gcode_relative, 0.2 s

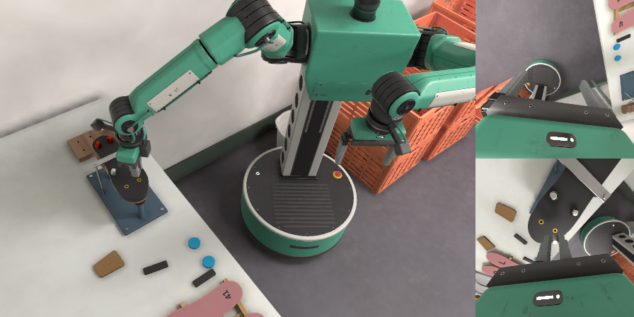R 475 -667 210, 0 0 -100, -99 16 0, 16. L 570 -97 387, 0 0 -100, 0 -100 0, 110. Base. Camera 1189 -475 1125, -64 8 -77, 3 100 7

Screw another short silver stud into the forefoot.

T1 G91 G1 X-0.5 Y0.8 Z-7.7 A0.0 B0.0 C0.0 S9.4
T2 G91 G1 X-0.2 Y0.4 Z0.1
